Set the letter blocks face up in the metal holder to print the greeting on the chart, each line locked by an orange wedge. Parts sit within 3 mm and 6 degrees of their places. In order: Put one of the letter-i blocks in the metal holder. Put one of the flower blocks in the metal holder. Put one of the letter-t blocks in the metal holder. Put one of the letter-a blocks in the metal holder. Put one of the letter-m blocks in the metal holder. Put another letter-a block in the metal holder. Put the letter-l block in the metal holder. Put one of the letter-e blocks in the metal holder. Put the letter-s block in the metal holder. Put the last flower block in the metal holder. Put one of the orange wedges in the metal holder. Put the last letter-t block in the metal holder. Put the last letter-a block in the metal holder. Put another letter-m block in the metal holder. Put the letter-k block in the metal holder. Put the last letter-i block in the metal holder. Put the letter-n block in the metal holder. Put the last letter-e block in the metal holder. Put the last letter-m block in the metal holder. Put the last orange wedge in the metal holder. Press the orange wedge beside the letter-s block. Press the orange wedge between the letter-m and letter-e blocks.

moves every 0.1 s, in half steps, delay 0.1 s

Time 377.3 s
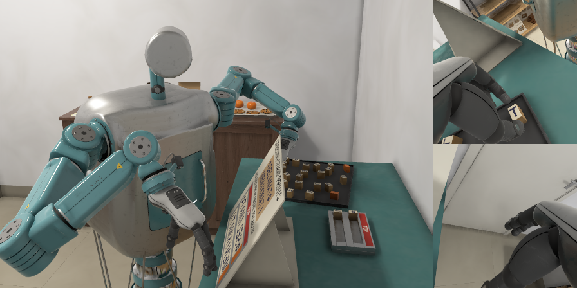C519 R489618433500600500571500429096t515488623i521606624m504606625e413608429 L549647592480598506528500596018t515476624i515430626m507456574e523577659

L500502498
L499508494500502500500
L497514488
L497518488500502500500
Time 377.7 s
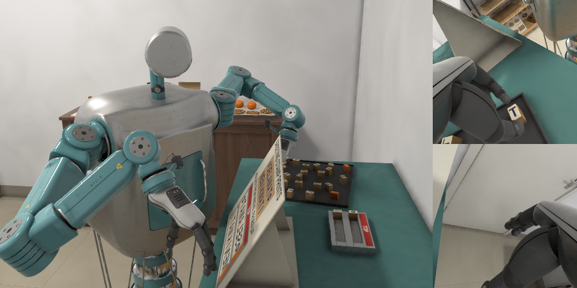C519 R489618433500600500571500429096t515488623i521606624m504606625e414608429 L549648592480598506529500596018t515476624i515430626m507456574e523577659

L497522492
L498520496500502500500
L500518498t500498500i500503500
Lt500496500i500505500
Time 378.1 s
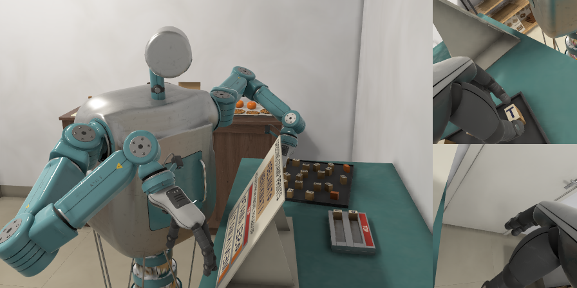C519 R489618433500600500571500429096t515488623i521606624m504606625e414608429 L548652590480598506530500595018t515476624i515430626m507456574e526577658

L500504500t500496500i500505500
Lt500496500i500505500
Lt500496500i500505500
Lt501500500i500502500
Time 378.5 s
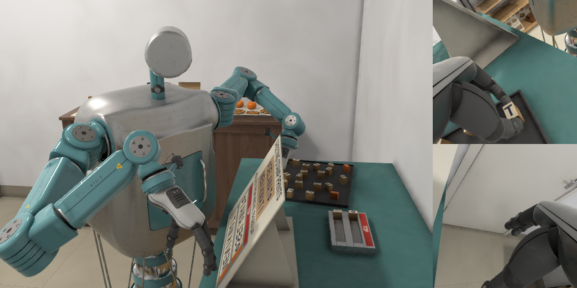C519 R489618433500600500571500429096t515488623i521606624m504606625e414608429 L548654589480598507530500595012t515472624i515435626m507456574e527578658

Lt501495499i501507498m500501499
Lt501488497i502512496m500500497
Lt501484495i502515494
Li502513495m500500497
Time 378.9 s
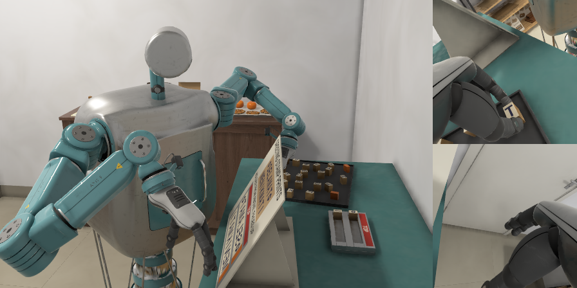C519 R489618433500600500571500429096t515488623i521606624m504606625e413608429 L548654590480598507530500595010t515472624i516437625m507456573e527578658

Lt501483495i502515495m500500497
Lt501484496m500500497
Lm500500497
Lm500500497
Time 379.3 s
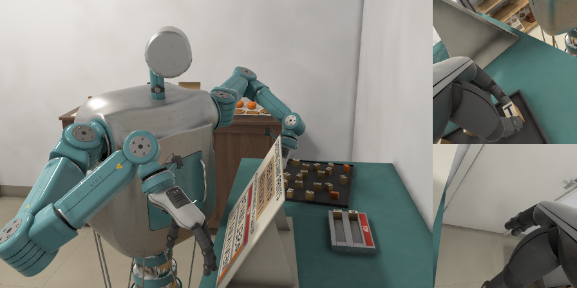C519 R489618433500600500571500429096t515488623i521606624m504606625e413608429 L548654590480598507530500595009t515471624i515437625m507456569e527578658

L500492500
L500482500m500500497
L500464500
L502452498500498500500m500500497
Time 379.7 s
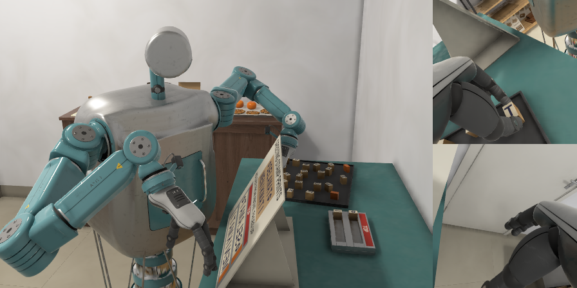C519 R489618433500600500571500429096t515488623i521606624m504606625e414608429 L548652590480598507530500595009t515470624i515437625m507456566e526577658

L511452487500490502500
L522462474500478502500
L535478465500470500500
L542492459500464500500e520506496
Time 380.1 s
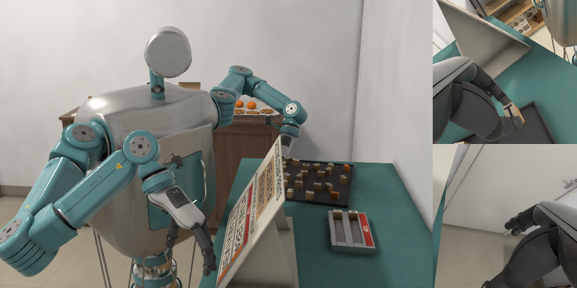C519 R489618433500600500571500429096t515488623i521606624m504606625e413608429 L551642587479598505522500597009t515470624i515437625m507456563e525576659

L553500446500452500500
L562500435500442498500
L571502426500434498500
L575502422500430498500
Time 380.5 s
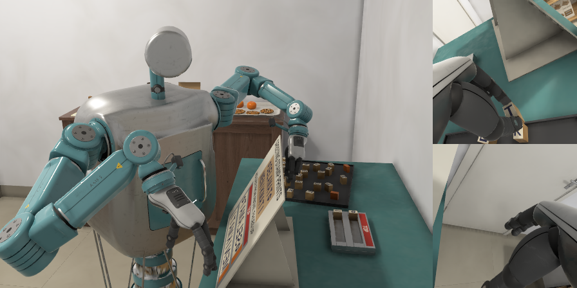C519 R489618433500600500571500429096t515488623i521606624m504606625e413608429 L562641576479598499488499599009t515471624i515437625m507456563e532576656

L573500424500432498500
L567498428498438498500
L567500426498438498500
L571500424500434498500
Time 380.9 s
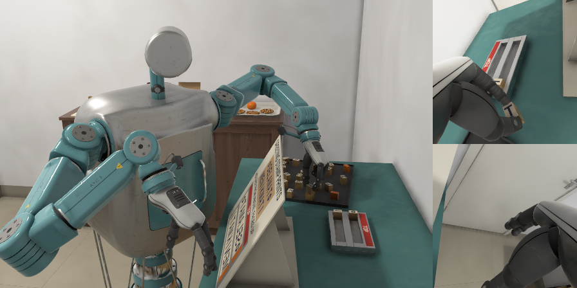C519 R489618433500600500571500429096t515488623i521606624m504606625e413608429 L577641559481598490443498582009t515471624i515437625m507456563e546575649

L573500422500430496500
L573498424498432496500
L564498433498440496500
L549502448500454496500
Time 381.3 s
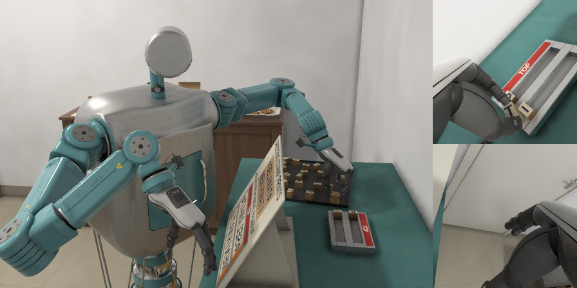C519 R489618433500600500571500429096t515488623i521606624m504606625e413608429 L592642543489598482411498547009t515471624i515437625m507456563e563586635

L535508463502466496500
L524518474502476498500
L515518485500486500500
hold
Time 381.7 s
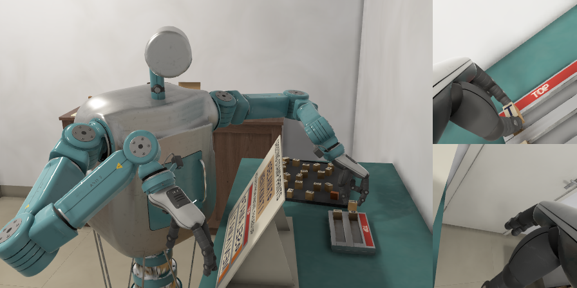C519 R489618433500600500571500429096t515488623i521606624m504606625e413608429 L600643534495598480402499521009t515471624i515437625m507456563e572593622

hold
L498500500500500498500
hold
hold
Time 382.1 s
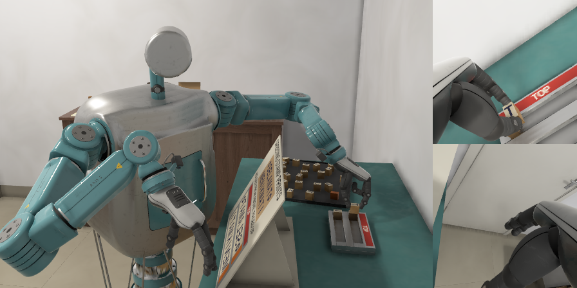C519 R489618433500600500571500429096t515488623i521606624m504606625e413608429 L601644533496598480402500519009t515471624i515437625m507456563e572594621

L500508500
L500514500
L500520500500498500500
L500522500
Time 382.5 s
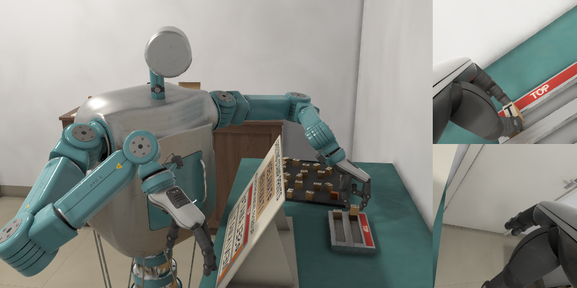C519 R489618433500600500571500429096t515488623i521606624m504606625e413608429 L601646533496598480402500519009t515471624i515437625m507456563e572594621

L500522502
L500520502
L500518504
L500514502t501488496i502511497m500499500
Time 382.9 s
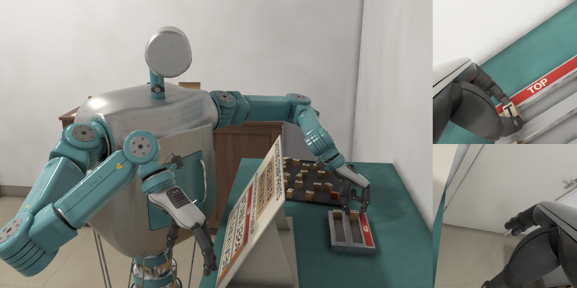C519 R489618433500600500571500429096t515488623i521606624m504606625e413608429 L601650533496598480402500518009t515471624i515437625m507456563e572595620

Lt500496499i500504499
Lt500501500i500499500m500501500
Lt500501500i500499500m500501500
Lt500502500i500498500
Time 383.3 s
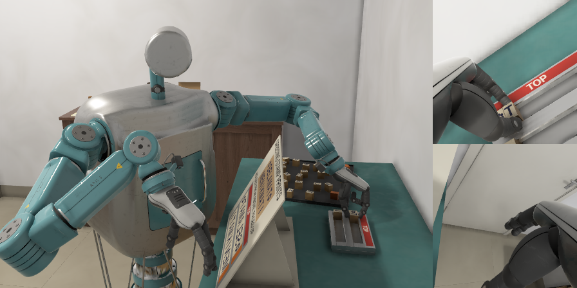C519 R489618433500600500571500429096t515488623i521606624m504606625e413608429 L601652533496598480402500518011t515472624i515436625m507455563e572596621

Lt500502500i500498500
Lt500503500i500498500
Lm500500501
L502498500t501501500i500499500m500500506
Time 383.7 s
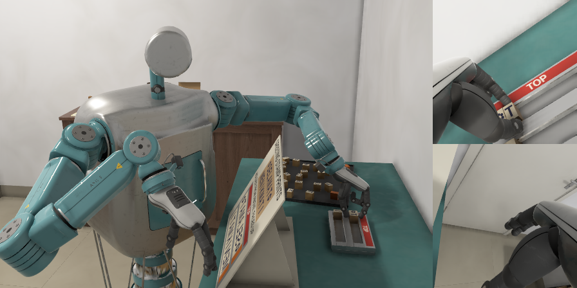C519 R489618433500600500571500429096t515488623i521606624m504606625e413608429 L601652533496598480402500518014t514474624i515434625m507456563e572596621

L502492500i500499500m500501507
L500482502t501501500i500497500m499501507
L499472508500498500500i500498500m499500505
L500468518502494500500t500501500m499499504
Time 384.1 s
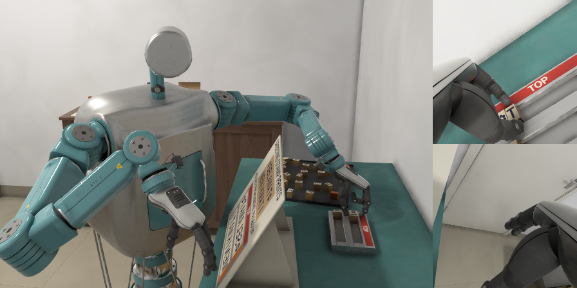C519 R489618433500600500571500429096t515488623i521606624m504606625e413608429 L601651534496598480402500518016t515475624i515432625m507457570e572595621

L501474536502488500500m500500502
L500484550504482500500m500499502
L500494564504478500500
L501498576506474501500
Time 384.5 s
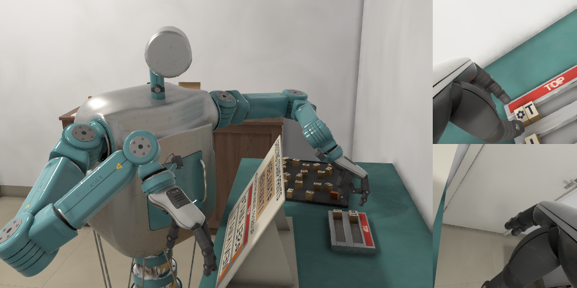C519 R489618433500600500571500429096t515488623i521606624m504606625e413608429 L601645541498598481400500509017t515476624i515430625m506457573e570592625

L504500597508466501500
L502498613508460501500
L501500621508458501500
L503500623510458501500
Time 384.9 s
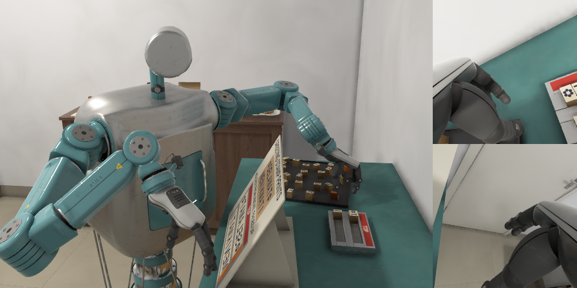C519 R489618433500600500571500429096t515488623i521606624m504606625e413608429 L602645561502599485401500485018t515476624i515430625m506456574e563585636

L503500621510456503500e452468544
L503500621510456505500
L505498623510456505500
L503500623508458505500
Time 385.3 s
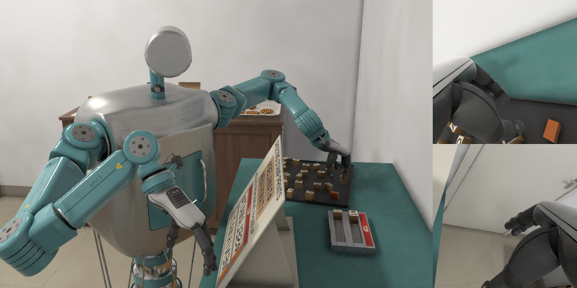C519 R489618433500600500571500429096t515488623i521606624m504606625e413608429 L603645587504600492411500455018t515476624i515430625m506456574e552578645

L502500613508460505500
L503498603508464505500
L505500583506470505500
L503504562504478502500
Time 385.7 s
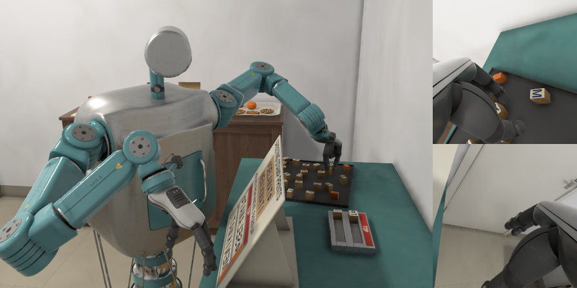C519 R489618433500600500571500429096t515488623i521606624m504606625e413608429 L603645612501600498428500431018t515476624i515430625m506456574e543572650

L502510542504486502500
L502514528502490500500
L501512512
hold
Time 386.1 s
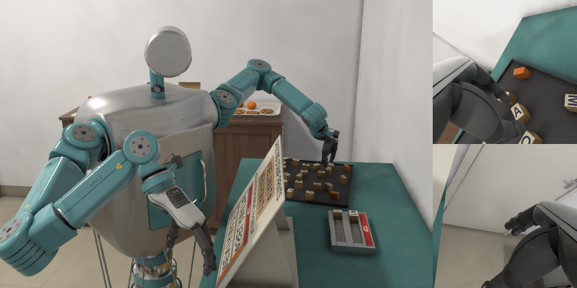C519 R489618433500600500571500429096t515488623i521606624m504606625e413608429 L604647622500600500437500422018t515476624i515430625m506456574e541570651

hold
L500500500
hold
L503508506500502502500
L507516509
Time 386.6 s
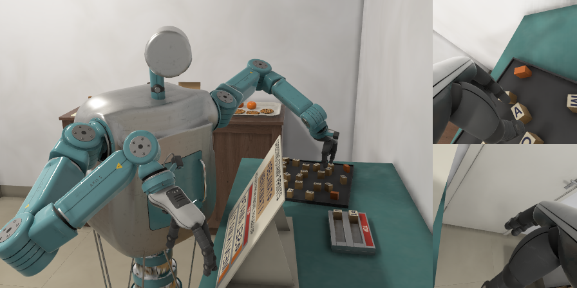C519 R489618433500600500571500429096t515488623i521606624m504606625e413608429 L604647623500600500438500422018t515476624i515430625m506456574e541570651

L507520509
L505522507500502500500
L502520504
L500516502t500497500i500503500
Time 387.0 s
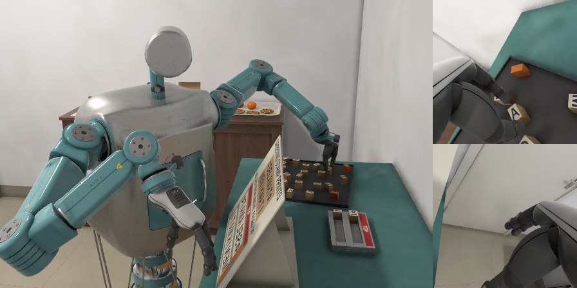C519 R489618433500600500571500429096t515488623i521606624m504606625e413608429 L605651624499600500437500423018t515476624i515430625m506456574e542571651

L500510500t500495500i500505500
Li500505500
Lt500496500i500505500
Lt500496500i500505500
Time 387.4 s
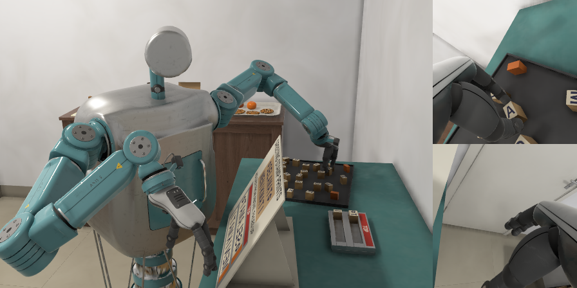C519 R489618433500600500571500429096t515488623i521606624m504606625e413608429 L605653625499600500436500423012t515472624i515434626m506456574e543571650

Lt500498499i500504499
Lt500492497i501509497m500500498
Lt501486495i502514495m500500497
Lt501484495i502514495m500500497
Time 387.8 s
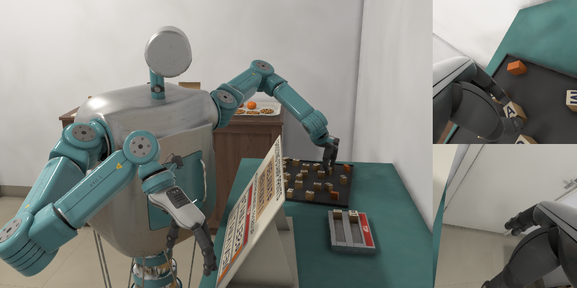C519 R489618433500600500571500429096t515488623i521606624m504606625e413608429 L605653625499600500436500423010t515472624i515436625m506456574e543571650

Lm500500497
Lm500500497
Lm500500497
Lm500500497
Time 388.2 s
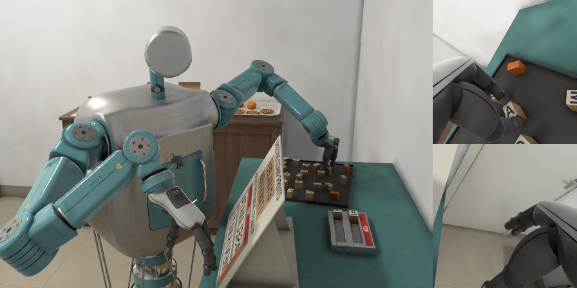C519 R489618433500600500571500429096t515488623i521606624m504606625e413608429 L605653625499600500436500423009t515471624i515437625m506456569e543571650

hold
L500492500m500500497
L500482500
L500466500m500500497e485500507
L500454496
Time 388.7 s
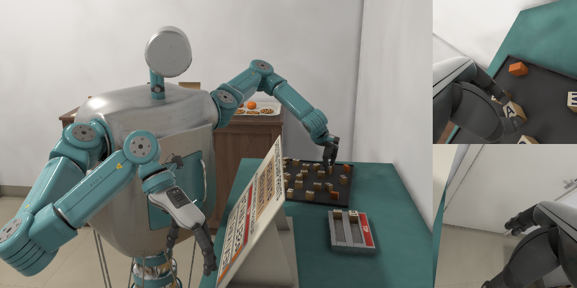C519 R489618433500600500571500429096t515488623i521606624m504606625e413608429 L605652625499600500436500423009t515470624i515437625m506456566e542571651

L499454484500506500500
L499462466500512500500m500499498
L498476452500516500500
L497490440500518502500
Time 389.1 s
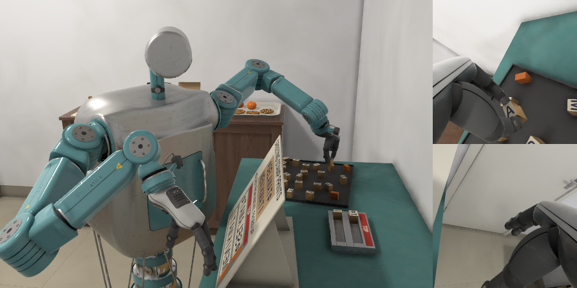C519 R489618433500600500571500429096t515488623i521606624m504606625e414609429 L605642621500600500433500426009t515470624i515437625m506456564e540570652

L497498423500524502500
L494502405500530500500
L494502389500536500500
L495500379500538500500
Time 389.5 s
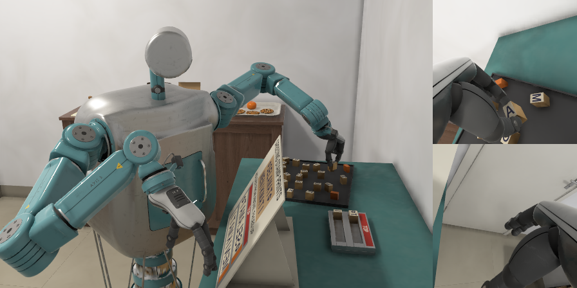C519 R489618433500600500571500429096t515488623i521606624m504606625e414609429 L604641605499600501421500438010t515470624i515437625m506455562e546573649

L495500375500540500500
L495502373498540500500
L493502373498540502500
L493500375500540500500
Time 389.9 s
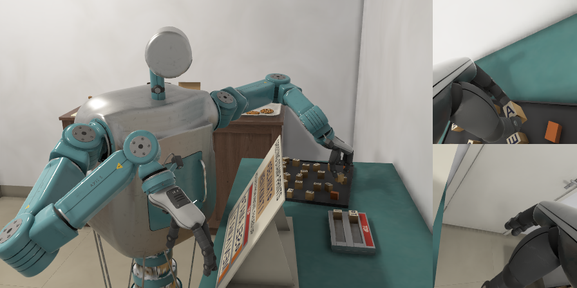C519 R489618433500600500571500429096t515488623i521606624m504606625e414609429 L603641578499600501407500464010t515470624i515437625m506455562e560582639

L493500375500542500500
L493500375498540500500e547538422
L494502383498538500500
L495500393498534500500
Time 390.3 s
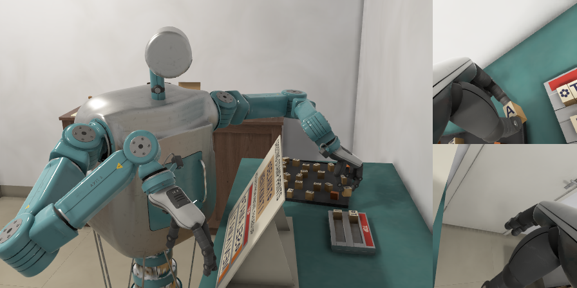C519 R489618433500600500571500429096t515488623i521606624m504606625e414609429 L601642551499600501400499493010t515470624i515437625m506455562e571593623

L495504415500528500500
L498506436500520500500
L498512458498514500500
L498516474498510500500
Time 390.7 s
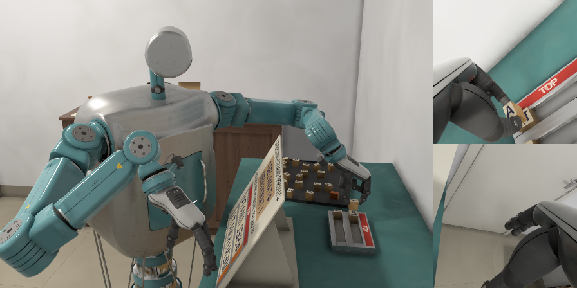C519 R489618433500600500571500429096t515488623i521606624m504606625e414609429 L601642533499600502401499514010t515470624i515437625m506455562e577598609

L499514488
hold
hold
hold
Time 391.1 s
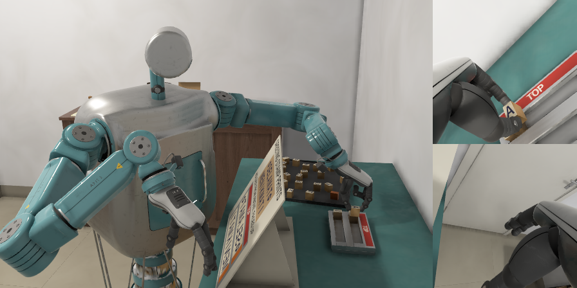C519 R489618433500600500571500429096t515488623i521606624m504606625e414609429 L600645529499600501402499519010t515470624i515437625m506455562e577599607

hold
L500506500
L500514502498498500500
L500520502
L500522500
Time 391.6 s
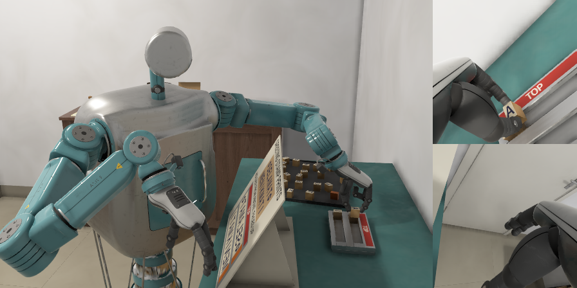C519 R489618433500600500571500429096t515488623i521606624m504606625e414609429 L600646529499600500402499518010t515470624i515437625m506455562e577600607

L500522500
L500520502
L500518504
L500514504t502489497i502511497
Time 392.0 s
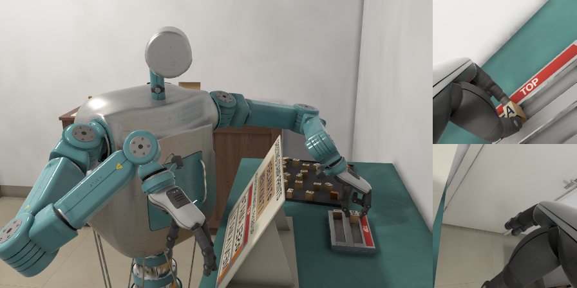C519 R489618433500600500571500429096t515488623i521606624m504606625e414609429 L600651529499600500402499518010t515470624i515437625m506455562e576601607

Lt501496499i501504499
Lt500501500i500499500
Lt500502500
Lt500502500i500499500
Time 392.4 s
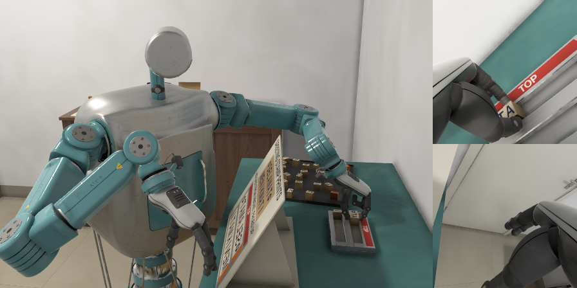C519 R489618433500600500571500429096t515488623i521606624m504606625e414609429 L600652530499600500402499518011t515471624i515436625m506455562e576602608

Lt500502500i500498500
Lt500503500i500497500
Lt500502500i500498500
Li500498500m500501505
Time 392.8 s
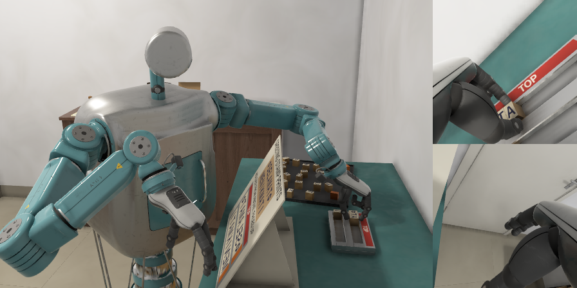C519 R489618433500600500571500429096t515488623i521606624m504606625e414609429 L600652530499600500402499518015t515474624i515433625m506455562e576602608

Lt500501500i500498500m500501506
Lt500501501m500500506
Lm500499504
Lm500499504
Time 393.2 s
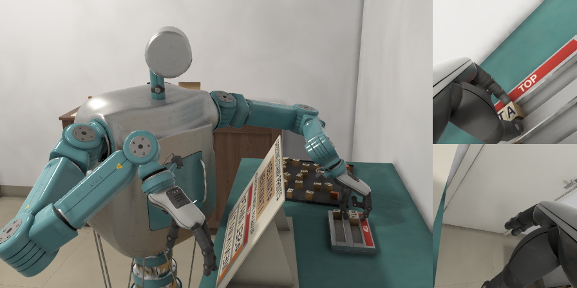C519 R489618433500600500571500429096t515488623i521606624m504606625e414609429 L600652530499600500402499518017t515475624i515431625m506456568e576602608

Lm500500502
Lm500500502
L500498500m500500502
L500492500
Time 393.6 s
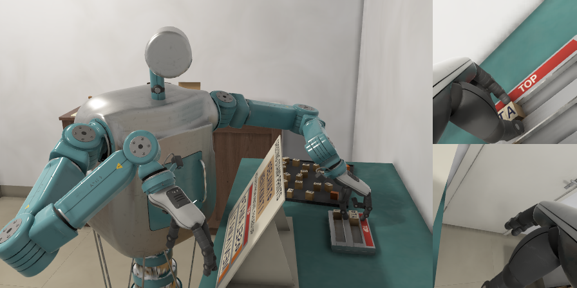C519 R489618433500600500571500429096t515488623i521606624m504606625e414609429 L600652530499600500402499518018t515476625i515430625m506455571e576602608

L500484500
L501472508500504500500m500501501
L504466520500508500500
L507474537500516500500m500501501
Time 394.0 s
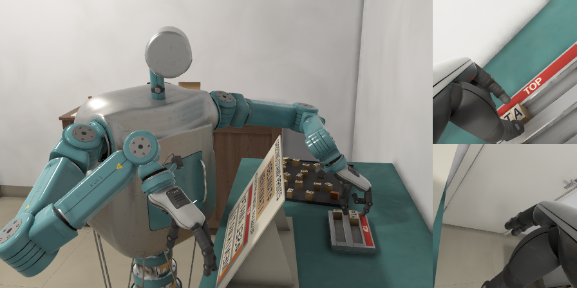C519 R489618433500600500571500429096t515488623i521606624m504606625e414609429 L600648531499600500402499520018t515476625i515430625m506456573e576600609

L510484551500526500500
L510494567500534500500m500500501
L513500581500538500500
L515500602500548502500
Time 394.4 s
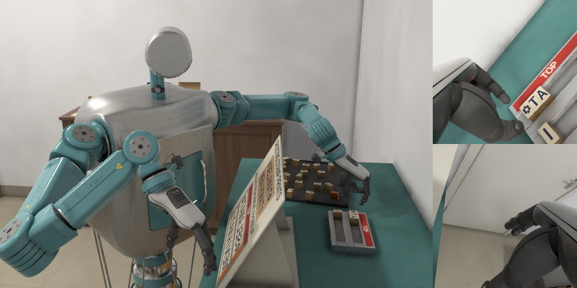C519 R489618433500600500571500429096t515488623i521606624m504606625e414609429 L602645543500600500408499539018t515476625i515430625m506456574e571594623

L516500614500554502500
L516498610500552500500
L517500598498546500500e437454553
L518500590498542500500
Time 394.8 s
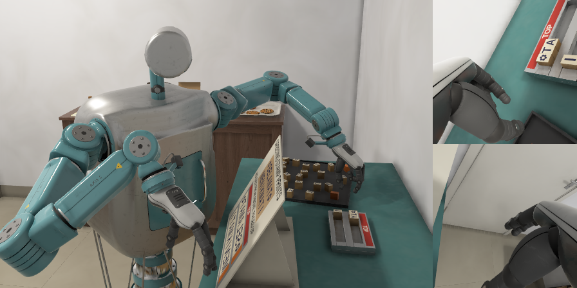C519 R489618433500600500571500429096t515488623i521606624m504606625e413609429 L606645566499600501428499570018t515476625i515430625m507456574e556579642

L516500588500542500500
L516500588502542500500e470504521
L516500590500544500500e476528520
L516500596500548502500e489530511
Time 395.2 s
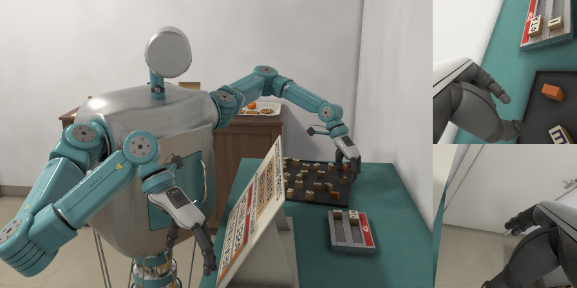C519 R489618433500600500571500429096t515488623i521606624m504606625e413609429 L609645585500600501452499588018t515476625i515430625m507456574e547575648

L514500596500548500500e502524502
L511502577500542500500e508524497
L509506557500530500500
L505514537500520500500
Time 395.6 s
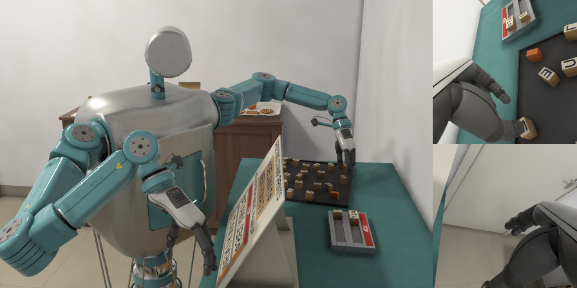C519 R489618433500600500571500429096t515488623i521606624m504606625e413608429 L612645603500600500482500598018t515476625i515430625m507456574e546581650

L502516522502512500500
L501508510502506500500
hold
hold
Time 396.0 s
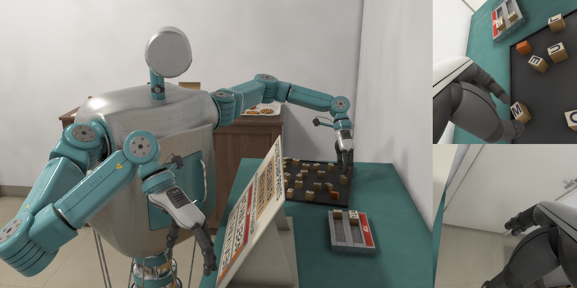C519 R489618433500600500571500429096t515488623i521606624m504606625e413608429 L613647607500600500490500599018t515476625i515430625m507456574e547583649

L501508492
L501514486
L501520486
L503522490
